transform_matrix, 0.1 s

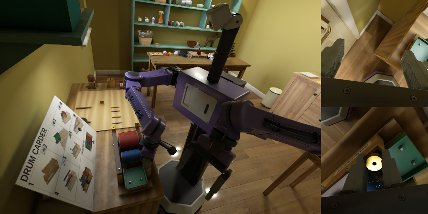R 472 57 109, -1 -1 -100, 81 59 -1, 26. L 490 270 295, 50 1 -87, 3 -100 0, 94. Base. Camera 754 355 698, -58 -57 -58, -76 64 13
right matrix: -0.592 0.806 -0.012 0.472 0.806 0.592 -0.008 0.057 0.001 -0.014 -1.000 0.109; gripper: 0.026
left matrix: 0.866 0.030 0.498 0.490 0.027 -1.000 0.013 0.270 0.499 0.002 -0.867 0.295; gripper: 0.094
base: 0.000 0.000 0.000

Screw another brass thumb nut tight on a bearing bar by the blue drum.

right matrix: -0.058 0.998 -0.010 0.472 0.998 0.058 -0.007 0.058 -0.007 -0.010 -1.000 0.109; gripper: 0.020
left matrix: 0.866 0.030 0.498 0.489 0.027 -1.000 0.012 0.270 0.499 0.003 -0.867 0.295
